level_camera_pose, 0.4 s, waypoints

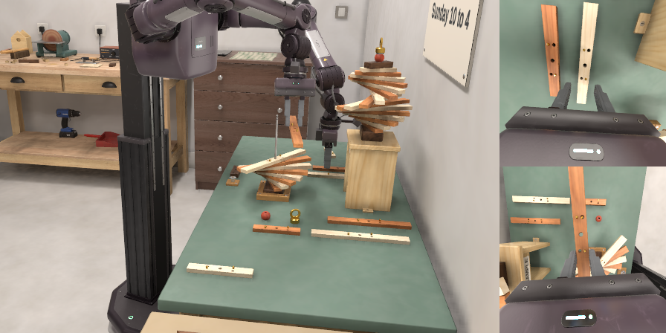R 132 375 1386, 0 97 -26, -100 0 1, 23. L 275 574 1622, 0 100 0, -13 0 -99, 44. Base. Camera 627, 1 34 94, 100 -2 0
R533594597500597474400500501023 L569643655500600500487500401044 B500500500

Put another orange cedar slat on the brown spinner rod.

R528587625489597476409500541000 L569643656
